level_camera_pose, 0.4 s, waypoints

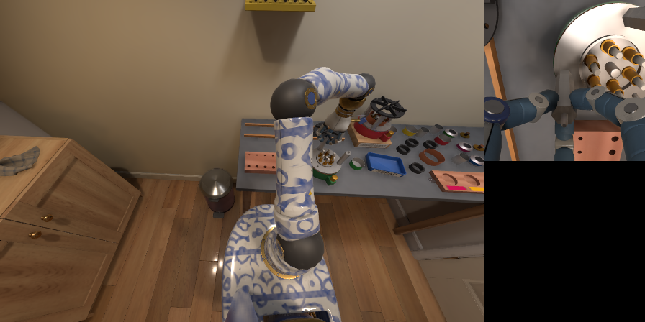R 374 540 482, 0 100 1, -55 1 -83, 13, tips 0 -14 145, 13 7 145, -13 7 145. Base. Camera 671, 0 83 56, 100 0 0
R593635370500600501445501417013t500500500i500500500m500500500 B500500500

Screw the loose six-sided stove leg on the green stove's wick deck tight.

R593635370500600501441501419013t500499500i501501500m499501500
